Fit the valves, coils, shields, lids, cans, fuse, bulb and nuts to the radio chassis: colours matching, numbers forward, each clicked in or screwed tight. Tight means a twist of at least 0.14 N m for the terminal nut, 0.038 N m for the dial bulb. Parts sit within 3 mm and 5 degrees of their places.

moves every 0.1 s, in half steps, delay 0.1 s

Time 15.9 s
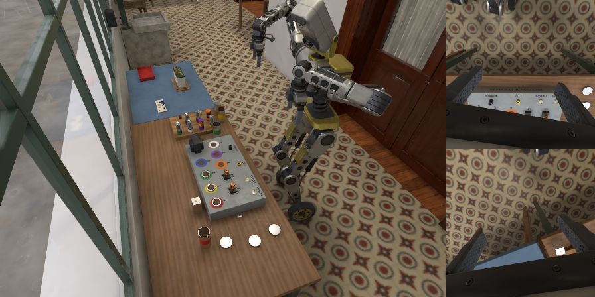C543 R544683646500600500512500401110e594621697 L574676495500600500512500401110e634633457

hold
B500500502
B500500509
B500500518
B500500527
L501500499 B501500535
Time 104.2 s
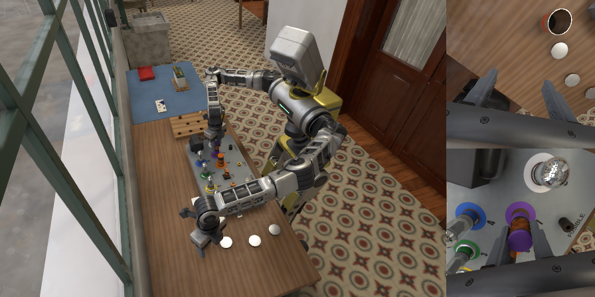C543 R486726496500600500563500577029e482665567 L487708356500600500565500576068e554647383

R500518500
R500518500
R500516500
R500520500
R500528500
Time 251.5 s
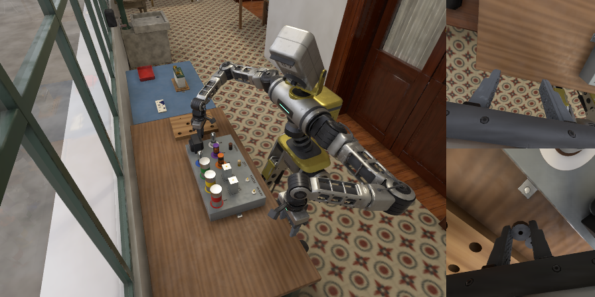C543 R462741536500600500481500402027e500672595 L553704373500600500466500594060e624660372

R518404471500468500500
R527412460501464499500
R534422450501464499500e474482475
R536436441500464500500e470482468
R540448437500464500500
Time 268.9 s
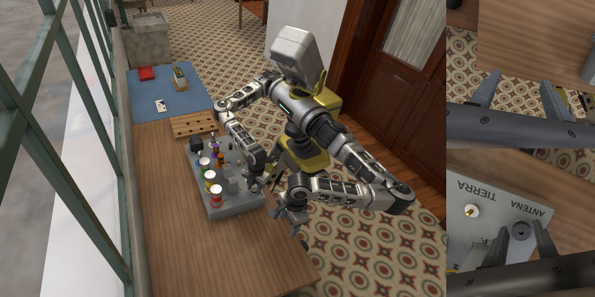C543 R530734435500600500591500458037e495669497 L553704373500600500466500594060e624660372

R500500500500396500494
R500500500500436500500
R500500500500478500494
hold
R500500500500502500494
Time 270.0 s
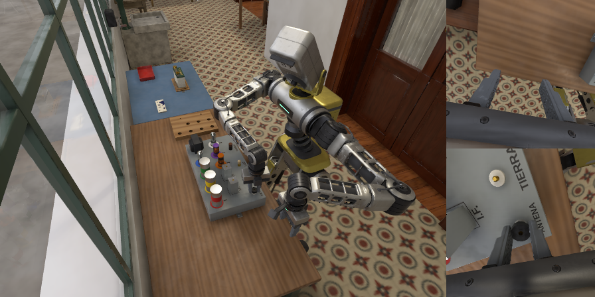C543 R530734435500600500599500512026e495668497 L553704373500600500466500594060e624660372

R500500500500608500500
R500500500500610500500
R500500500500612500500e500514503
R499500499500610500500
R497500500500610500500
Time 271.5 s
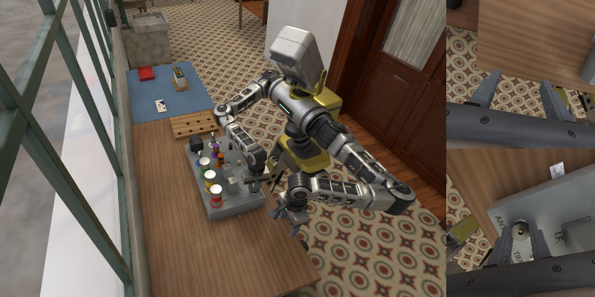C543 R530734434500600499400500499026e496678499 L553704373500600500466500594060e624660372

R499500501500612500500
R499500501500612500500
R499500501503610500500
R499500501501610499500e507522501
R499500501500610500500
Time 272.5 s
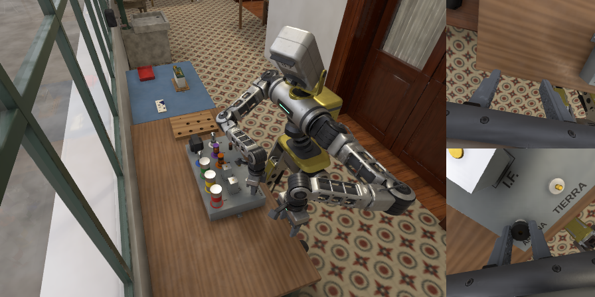C543 R530734434500600500549500587026e500688500 L553704373500600500466500594060e624660372

hold
hold
hold
R499500501500500500512
hold
hold
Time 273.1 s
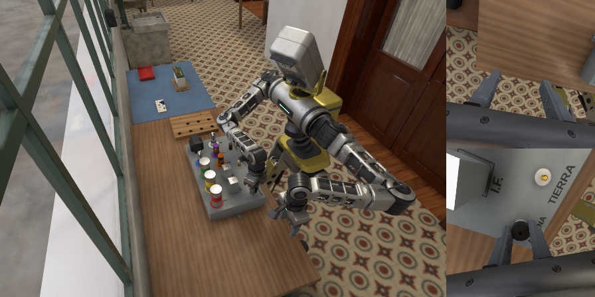C543 R529734435500600499558501581037e500689500 L553704373500600500466500594060e624660372

R501500499
R501500499500474500500
R501500499500428500500e497490497
R500500500500398500500
R501500501500390500500
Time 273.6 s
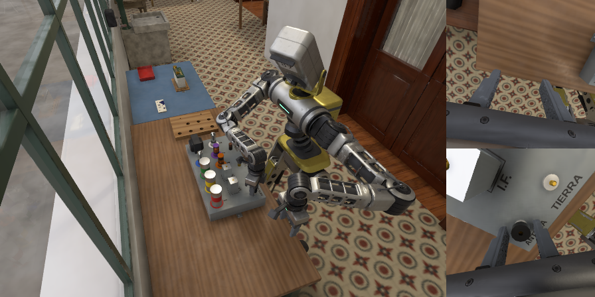C543 R530734434500600500526500597037e499687500 L553704373500600500466500594060e624660372

R500500500500390500500
R500500500500390500500
R500500500500390500500
R500500500500390500500
R500500500500390500500
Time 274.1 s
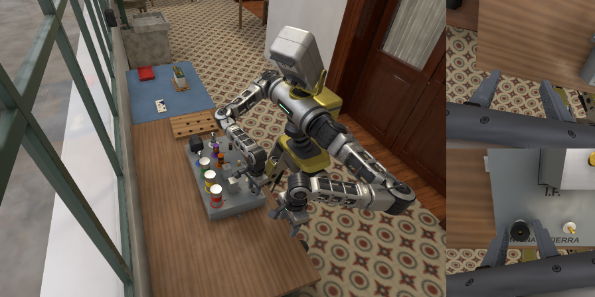C543 R530735435500600500429500570037e497680499 L553704373500600500466500594060e624660372

R500500500500390500500
R501500499499388499500
R500500500500388500500
R500500500500390500500e499492499
R500498500500390500500
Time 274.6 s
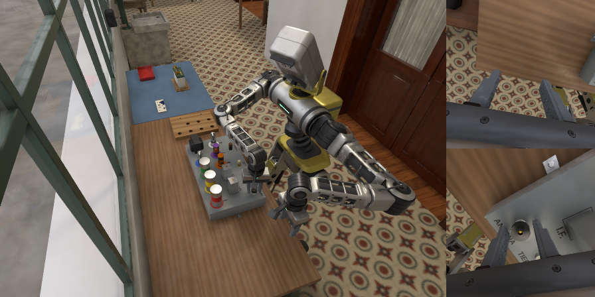C543 R530735435500600500402500482037e496676498 L553704373500600500466500594060e624660372

R500500500500390500500
R500500500500390500500
R500500500500390500500
R500500500500390500500
R500500500500390500500
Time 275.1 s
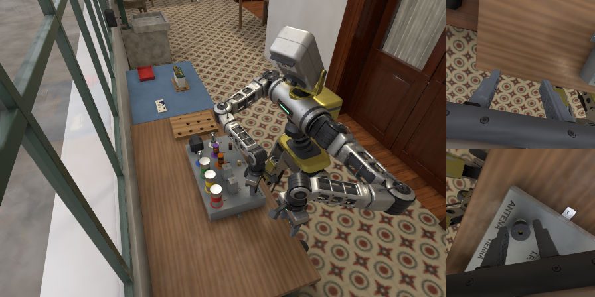C543 R530735435500600500467500406037e496673498 L553704373500600500466500594060e624660372

R500500500500388500500
R500500500500388500500
R500500500500390500500
R500500500500390500500
R500500500501390499500
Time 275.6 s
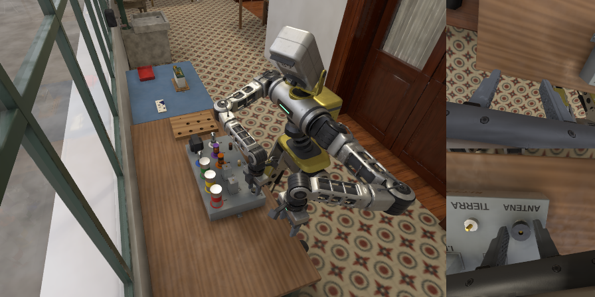C543 R530735435500600500574500432037e495669497 L553704373500600500466500594060e624660372

R500500500500390500500
R500500500500390500500
R500500500500414500494
R500500500500460500500
R500500500500490500494
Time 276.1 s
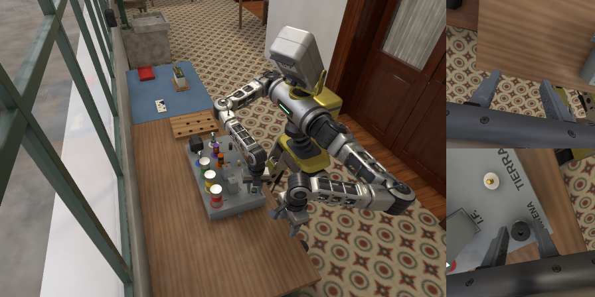C543 R530735434500600500599500516031e496668497 L553704373500600500466500594060e624660372

hold
R500500500500500500494
hold
hold
hold
R500500500500548500500e499512504
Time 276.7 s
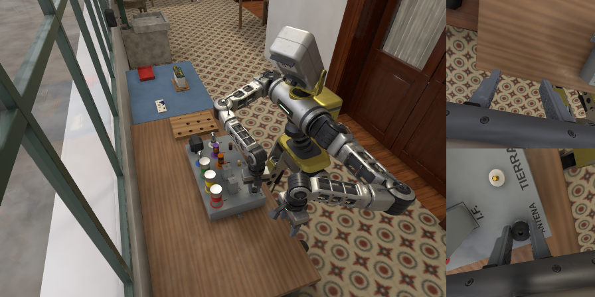C543 R530735435500600500598500518025e496668497 L553704373500600500466500594060e624660372

R500500500500596500500
R500500500500610500500
R500500500500610500500
R500500500500610500500
R500500500500610500500
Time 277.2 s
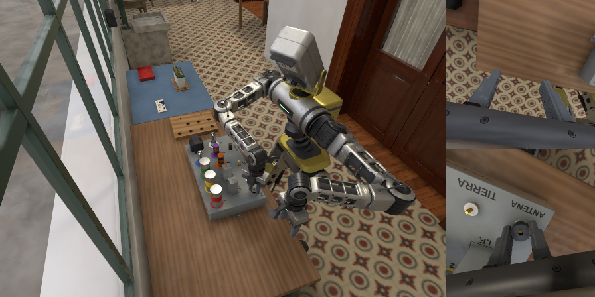C543 R530735434500600500569500428025e496671498 L553704373500600500466500594060e624660372

R499500501500610500500
R499500501500610500500
R499500501500612500500
R499500501500612500500
R499500501501610499500
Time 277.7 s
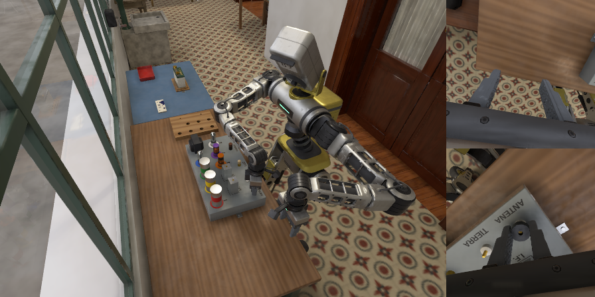C543 R530735434500600500471500404025e496673498 L553704373500600500466500594060e624660372

R499500501501610499500
R499500501500612500500e502518504
R499500501500612500500
R499500501501610499500
R499500501501610499500
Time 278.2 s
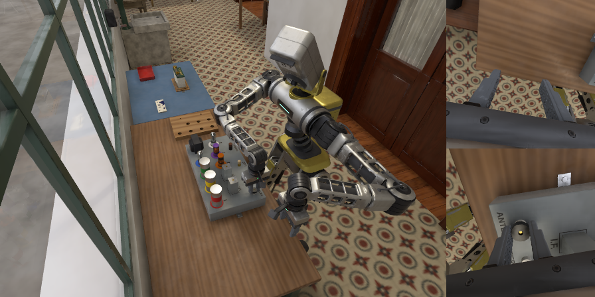C543 R530735434500600500402500478025e496677499 L553704373500600500466500594060e624660372

R499500501501610499500
R499500501501612499500
R499500501500612500500
R499500501500610500500
R499500501500610500500e506522503
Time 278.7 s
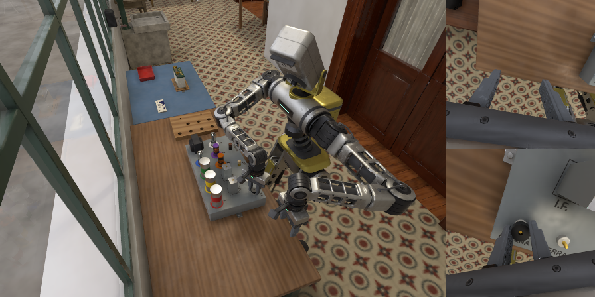C543 R530735434500600500426500567025e497680499 L553704373500600500466500594060e624660372

R499500501500610500500
R500500500500612500500
R500500500500612500500
R500500500500610500500
R500500500500602500500
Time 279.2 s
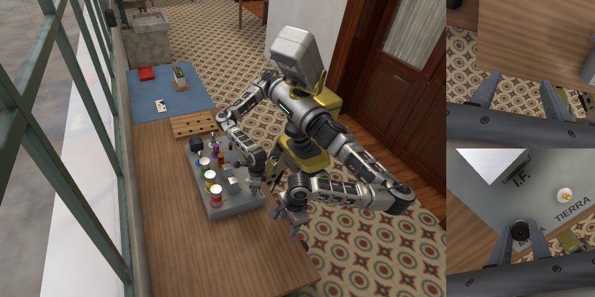C543 R530735434500600500522500598025e499686499 L553704373500600500466500594060e624660372

R500500500500564500500
R500500500500522500500
hold
hold
R500500500500500500512
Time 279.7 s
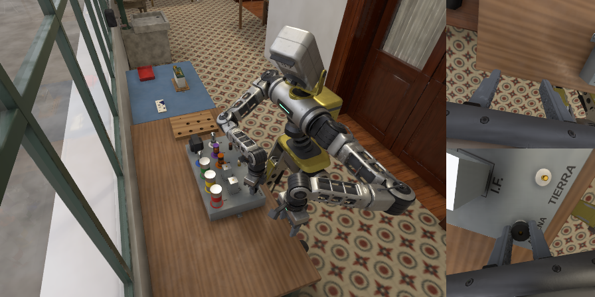C543 R530735434500600500557500582025e500688500 L553704373500600500466500594060e624660372

hold
hold
hold
R500500500500474500500e500500500
R500500500500430500500
R500500500500400500500
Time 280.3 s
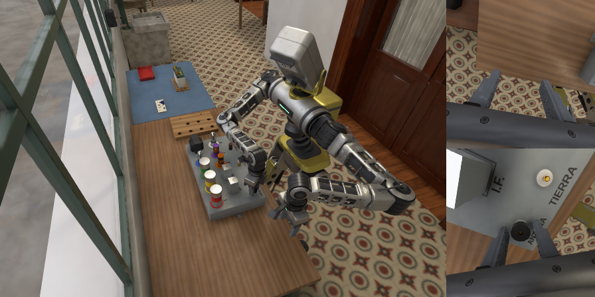C543 R530735434500600500551500586037e500688500 L553704373500600500466500594060e624660372

R500500500500390500500
R500500500500390500500
R500500500500390500500
R500500500499390499500
R500500500500388500500
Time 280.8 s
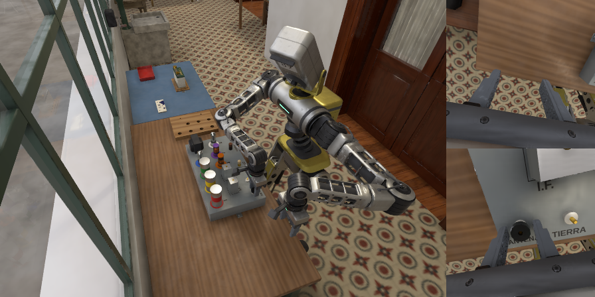C543 R530735434500600500445500584037e497681499 L553704373500600500466500594060e624660372

R500500500500388500500
R500500500500390500500
R500500500500390500500
R500500500500390500500e499492499
R500498500500390500500
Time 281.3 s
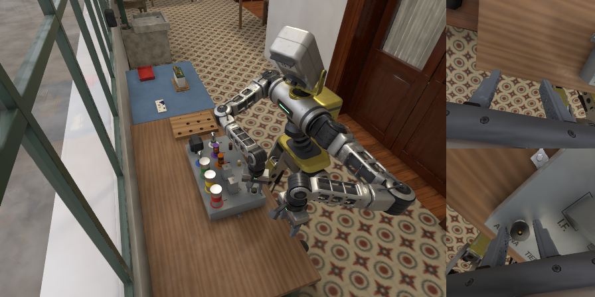C543 R530735435500600500400500503037e496677498 L553704373500600500466500594060e624660372

R500500500500390500500
R500500500500390500500
R500500500500390500500
R500500500500388500500
R500500500500388500500
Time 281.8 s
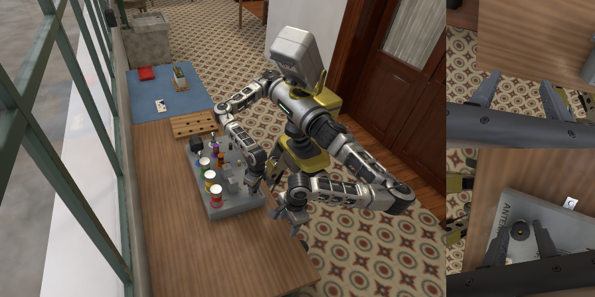C543 R530735435500600500448500415037e496674498 L553704373500600500466500594060e624660372

R500500500500390500500
R500500500500390500500
R500500500500390500500
R500500500500390500500
R500500500500390500500
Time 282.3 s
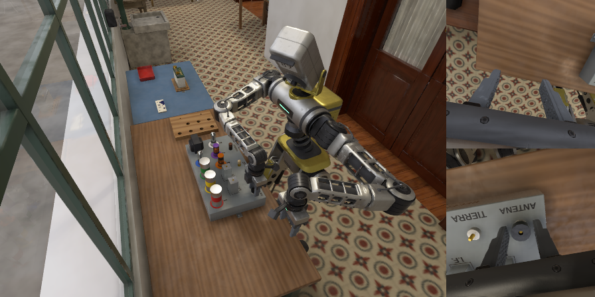C543 R530735435500600500558500418037e496670497 L553704373500600500466500594060e624660372

R500500500500390500500
R500500500500388500500
R500500500500388500500
R500500500500416500494
R500500500500460500500
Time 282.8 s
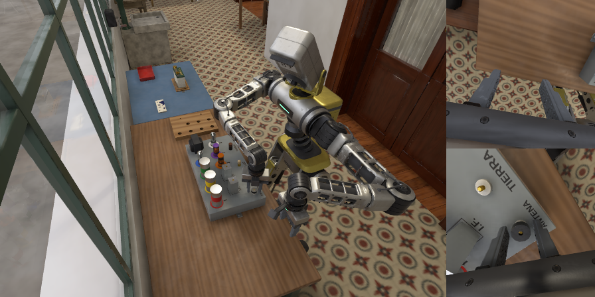C543 R530735435500600500600500508037e495668497 L553704373500600500466500594060e624660372

R500500500500490500494
hold
R500498500500500500494
hold
hold
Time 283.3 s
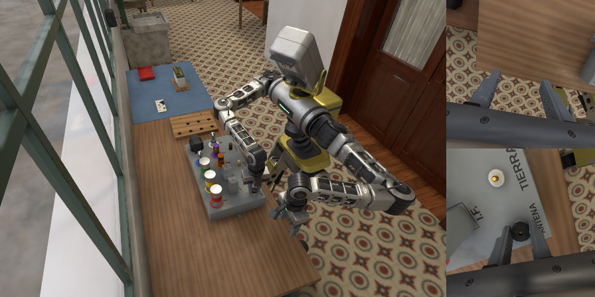C543 R530735435500600500598500518025e495668497 L553704373500600500466500594060e624660372

hold
R500500500500502500494
hold
hold
R500500500500548500500e500512503
R500500500500596500500
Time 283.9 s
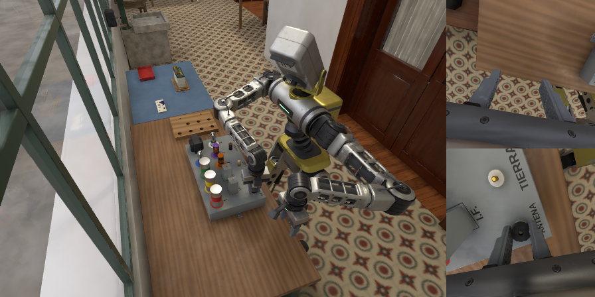C543 R530735435500600500600500502025e496669497 L553704373500600500466500594060e624660372

R500500500500612500500
R500500500500614500500
R500500500501614499500
R500500500501614499500
R499500501500614500500
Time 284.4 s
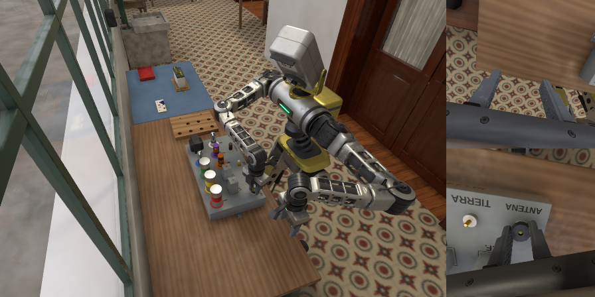C543 R530735435500600500558500419025e496671498 L553704373500600500466500594060e624660372

R499500501500614500500
R499500501501614499500
R499500501501616499500
R499500501500616500500
R499500501500614500500
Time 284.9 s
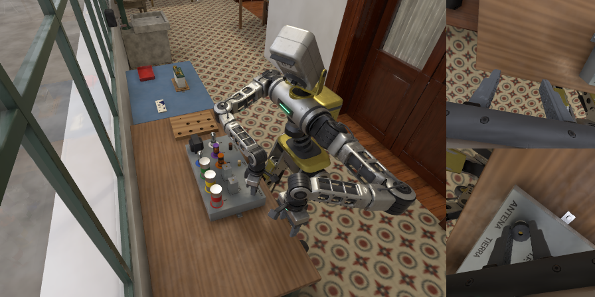C543 R530735434500600499445499416025e496674498 L553704373500600500466500594060e624660372

R499500501501614499500
R499500501501614499500e503522503
R499500501501614499500
R499500501501616499500
R500500500500618500494
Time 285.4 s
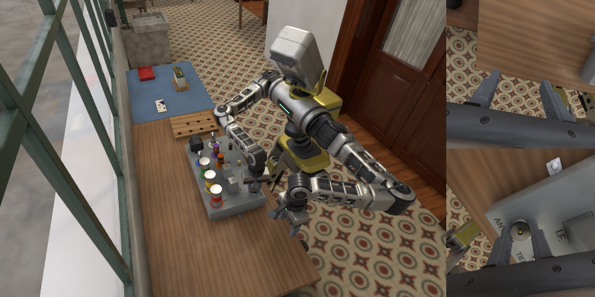C543 R530735435500600500400500508028e497678499 L553704373500600500466500594060e624660372

R499500499500618500500
R499500499500618500500
R499500499500608500500
R499500501500568500500
R499500501500526500500
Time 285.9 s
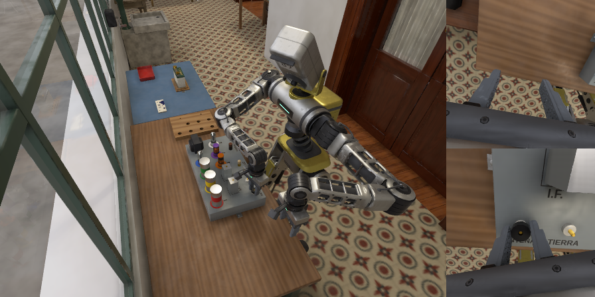C543 R530735434500600500448500585027e498682499 L553704373500600500466500594060e624660372

hold
hold
R500500500500500500519
hold
hold
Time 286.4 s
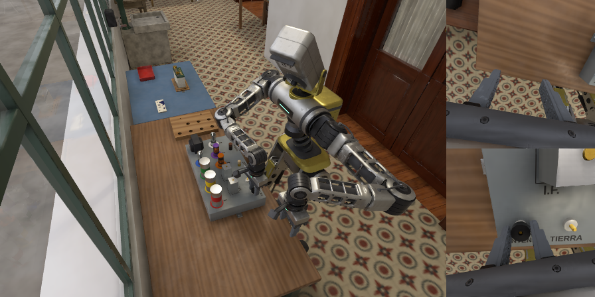C543 R530735434500600500450500587043e498682499 L553704373500600500466500594060e624660372

R501500501
R501498501
R500480503
R495458509500498500500
R481452534500494500500
R467456564501492499500
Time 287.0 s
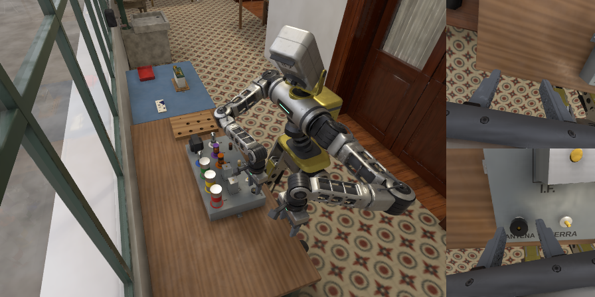C543 R529729436500600499449500586046e494679502 L553704373500600500466500594060e624660372

R455464580501490499500
R451472585500488500500
R450478586500486500500e462494587
R448480588500484500500e470496591
R447480587503484500500
